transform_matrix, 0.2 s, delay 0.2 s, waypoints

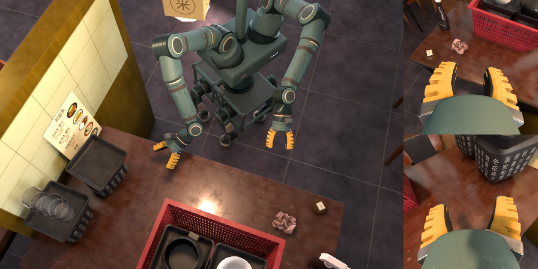R 326 -704 125, -4 -89 -46, -100 3 1, 71. L 621 -332 241, 59 -58 -56, -70 -72 0, 48. Camera 911 -883 1488, -37 25 -89, 61 79 -4
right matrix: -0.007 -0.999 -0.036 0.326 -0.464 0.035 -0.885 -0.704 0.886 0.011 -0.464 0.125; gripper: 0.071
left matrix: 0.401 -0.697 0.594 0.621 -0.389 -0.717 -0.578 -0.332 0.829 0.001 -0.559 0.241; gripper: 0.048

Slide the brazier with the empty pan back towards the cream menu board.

right matrix: 0.017 -1.000 0.018 0.338 -0.495 -0.024 -0.868 -0.690 0.868 0.006 -0.496 0.136; gripper: 0.070
left matrix: 0.402 -0.697 0.595 0.621 -0.389 -0.718 -0.578 -0.331 0.829 0.001 -0.559 0.241; gripper: 0.047
